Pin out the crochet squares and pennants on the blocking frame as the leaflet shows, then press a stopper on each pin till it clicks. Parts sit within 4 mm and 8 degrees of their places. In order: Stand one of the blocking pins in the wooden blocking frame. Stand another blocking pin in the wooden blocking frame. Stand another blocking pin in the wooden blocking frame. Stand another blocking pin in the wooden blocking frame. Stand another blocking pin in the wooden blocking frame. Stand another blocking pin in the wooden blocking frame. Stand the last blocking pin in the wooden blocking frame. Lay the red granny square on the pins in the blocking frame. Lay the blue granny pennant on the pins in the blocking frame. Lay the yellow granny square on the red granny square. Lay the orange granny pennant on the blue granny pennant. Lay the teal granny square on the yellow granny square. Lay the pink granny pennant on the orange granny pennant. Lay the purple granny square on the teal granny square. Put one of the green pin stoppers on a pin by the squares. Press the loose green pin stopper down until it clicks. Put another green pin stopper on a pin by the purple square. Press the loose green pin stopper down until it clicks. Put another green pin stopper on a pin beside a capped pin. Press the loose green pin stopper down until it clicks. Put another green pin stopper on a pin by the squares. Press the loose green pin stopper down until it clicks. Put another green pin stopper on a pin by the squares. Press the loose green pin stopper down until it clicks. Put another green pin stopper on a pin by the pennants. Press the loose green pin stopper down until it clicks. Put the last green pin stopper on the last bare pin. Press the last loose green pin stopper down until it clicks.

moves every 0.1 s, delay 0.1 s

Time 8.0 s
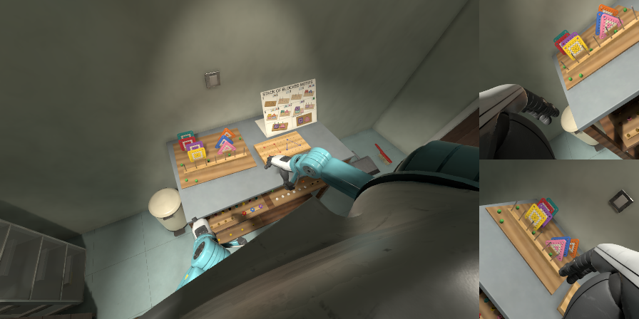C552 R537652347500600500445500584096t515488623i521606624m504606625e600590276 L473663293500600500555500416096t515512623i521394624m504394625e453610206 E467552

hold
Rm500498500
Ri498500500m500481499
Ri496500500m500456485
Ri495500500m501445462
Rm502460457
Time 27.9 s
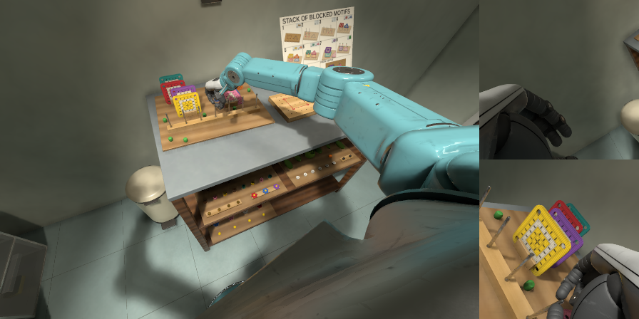C552 R477609401493599508433489573002t518535606i518559608m506543574e553553335 L374533285500600500555500416023t515472624i524435625m506435625e380541220 E467552

Rt500503500i501495500m500501500
Rm500500501
Rt500504500i500495500
Rt500503500i500496500m500500501
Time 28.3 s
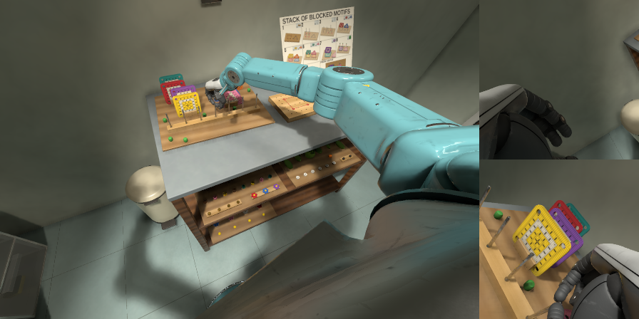C552 R477609401493599508433489573000t518537606i519554608m506543574e553553335 L374533285500600500555500416023t515472624i524435625m506435625e380541220 E467552

Rt500498500i500499500
Rt500500499i500498498m500500498
Rm500500497
Rt501503498i501497498m500500497
Rm500500497
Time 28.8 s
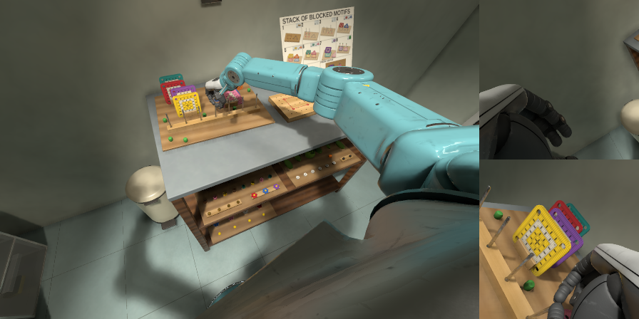C552 R477609401493599508433489573000t518536606i519553607m506543572e553553335 L374533285500600500555500416023t515472624i524435625m506435625e380541220 E467552

Rt500503499m500500497
Ri500498499m500500497
Rm500500497
R500498500m500501498
R500492500
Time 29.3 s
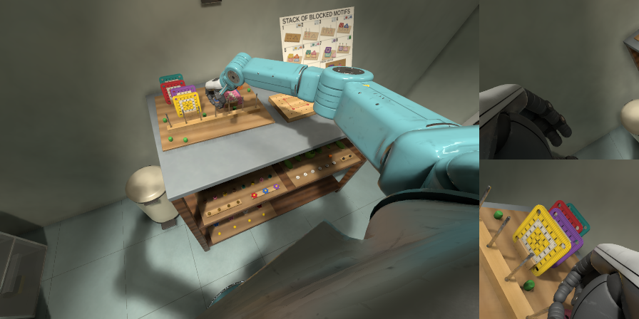C552 R477609401493599508433489573000t518537606i519553608m506543568e553553335 L374533285500600500555500416023t515472624i524435625m506435625e380541220 E467552

R500483500
R500475500
R503471499
R514473497
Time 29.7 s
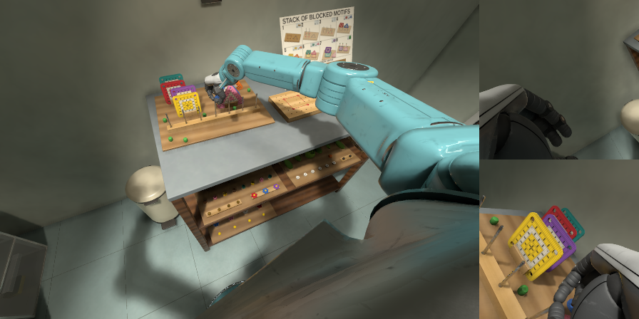C552 R477603401493599508433489573000t517537606i519553608m506544567e554551335 L374533285500600500555500416023t515472624i524435625m506435625e380541220 E467552

R528480494500499501500
R540491492e543492495
R546502490499498500500
R545507490499498500500
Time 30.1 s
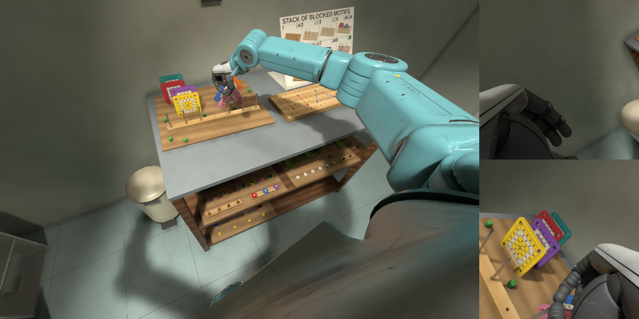C552 R488594399492599509432488573000t517537606i519553608m506544567e567547335 L374533285500600500555500416023t515472624i524435625m506435625e380541220 E467552

R541508490
R531506493
R521504495
R511502498500499500500
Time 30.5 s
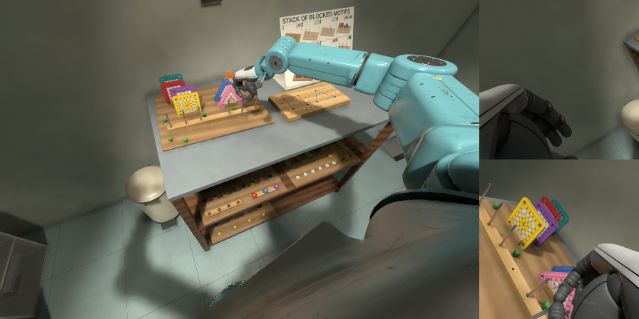C552 R504597395492599508431488572000t517537606i519553608m506544567e582546330 L374533285500600500555500416023t515472624i524435625m506435625e379541220 E467552

hold
R501500500499500500500
hold
hold
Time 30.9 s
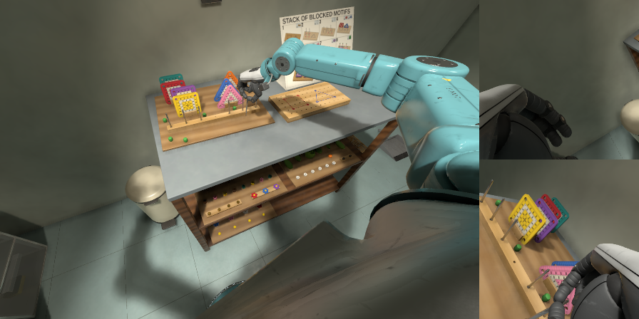C552 R507598394492599508431489571000t517537606i519553608m506544567e585546329 L374533285500600500555500416023t515472624i524435625m506435625e380541220 E467552

B501500499
B507499493
B518497483
B531494470
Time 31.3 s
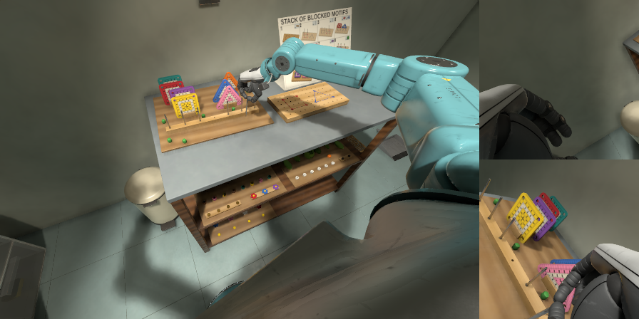C552 R507597395492599508431489571000t517537606i519553608m506544567e584546329 L374533285500600500555500416023t515472624i524435625m506435625e380541219 E467552

R499503503500500500500 B543492459
B552490450
B557488444
B560487441
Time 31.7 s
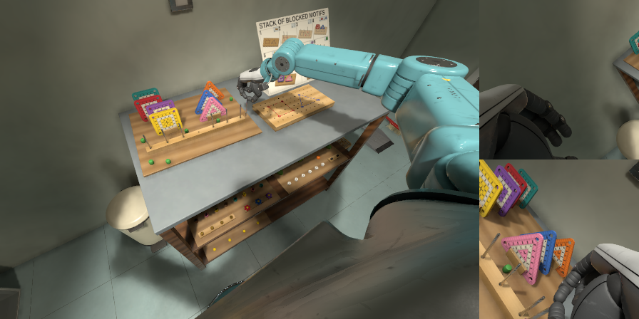C552 R507598395492599508431488571000t517537606i519553608m506544567e583546327 L374533285500600500555500416023t515472624i524435625m506435625e381541214 E467552

B561487441
B558488444
B552490449
B544491456
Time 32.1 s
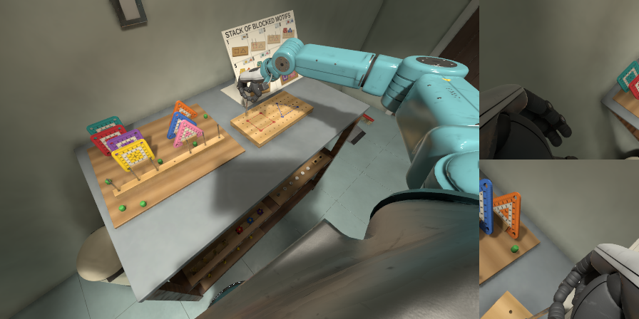C553 R507598394492599508431489571000t517537606i519553608m506544567e584546327 L374534285500600500555500416023t515472624i524435625m506435625e381541214 E467552

B534493466
B522496478
hold
hold
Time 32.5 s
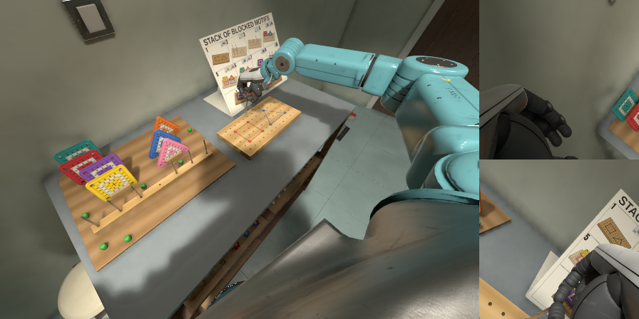C553 R507598394492599508431489571000t517537606i519553608m506544567e584546328 L374534285500600500555500416023t515472624i524435625m506435625e380541218 E467552

hold
hold
hold
hold
